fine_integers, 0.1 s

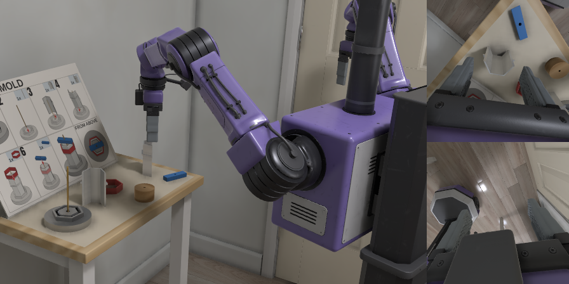R 417 -569 213, 0 0 -100, 0 -100 0, 94. L 595 102 118, 0 0 -100, -78 63 0, 75. Base. Camera -564 1093 648, 64 -69 -34, -71 -70 6
41664,-56936,21340,31411,1,-1,9400,59499,10174,11821,13546,-28305,-39,7509,0,0,0

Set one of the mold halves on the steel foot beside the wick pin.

41645,-56892,21368,31413,1,-1,9400,59626,9950,11793,13578,-28319,28,7449,6,0,-3
